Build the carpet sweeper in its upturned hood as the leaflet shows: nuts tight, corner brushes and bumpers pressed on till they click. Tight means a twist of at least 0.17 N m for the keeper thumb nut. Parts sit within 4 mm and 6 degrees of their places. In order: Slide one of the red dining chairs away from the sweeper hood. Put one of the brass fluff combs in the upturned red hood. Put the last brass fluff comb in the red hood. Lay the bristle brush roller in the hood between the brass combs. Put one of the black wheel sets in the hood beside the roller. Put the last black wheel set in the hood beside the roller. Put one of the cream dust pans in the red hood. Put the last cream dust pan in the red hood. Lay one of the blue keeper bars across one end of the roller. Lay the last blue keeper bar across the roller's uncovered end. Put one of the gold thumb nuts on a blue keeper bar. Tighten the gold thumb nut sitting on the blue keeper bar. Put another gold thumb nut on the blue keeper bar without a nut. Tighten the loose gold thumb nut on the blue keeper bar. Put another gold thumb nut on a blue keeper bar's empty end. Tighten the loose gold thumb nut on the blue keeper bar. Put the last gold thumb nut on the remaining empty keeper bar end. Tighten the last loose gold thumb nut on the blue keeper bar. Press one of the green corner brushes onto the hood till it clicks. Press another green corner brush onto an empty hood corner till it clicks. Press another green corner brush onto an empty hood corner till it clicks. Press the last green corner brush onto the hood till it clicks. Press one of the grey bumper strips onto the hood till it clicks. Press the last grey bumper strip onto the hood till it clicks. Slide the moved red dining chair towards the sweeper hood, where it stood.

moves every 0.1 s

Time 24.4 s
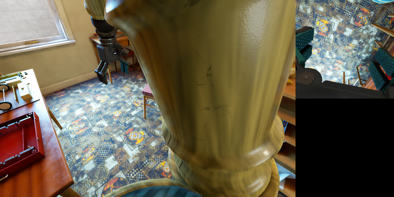C541 R460576373500600500434500425110e489459273 E454540

R499479500e500479500
R499479499e500479501
R500481500e499479501
R500484500e498480503
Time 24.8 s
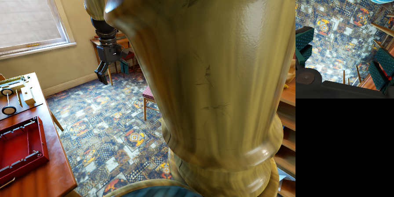C541 R460576373500600500434500425110e489459274 E454540

R500488500e499484503
R500493499e500491501
R500496499e500498500
R500498500
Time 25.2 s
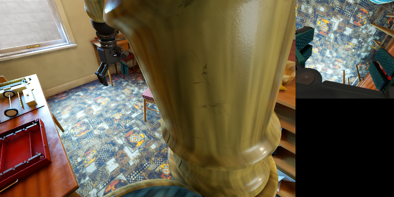C541 R460577373500600500434500425111e488458274 E454540

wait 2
B500500499
B500500493
B500500485
B500500478
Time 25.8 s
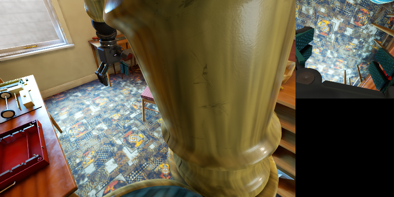C541 R460577373500600500434500425110e488458274 E454540

R501499500 B500500470
R501499500 B500500462
B500500455
R501500500 B500500449
